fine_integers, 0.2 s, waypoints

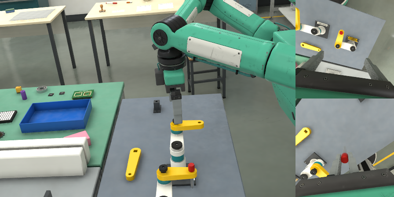R 524 -171 239, 0 0 -100, -59 -81 0, 18. L 567 299 399, 0 0 -100, 0 100 0, 110. Base. Camera 630 1148 888, 1 -88 -47, -99 4 -10
52446,-17053,23924,-29824,9796,-31,1839,56702,29917,39900,28,-31387,-5,11000,0,0,0

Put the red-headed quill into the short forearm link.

50414,-11165,25249,-29835,9656,101,0,56700,29943,39926,26,-31403,-3,11000,-1,-9,-2
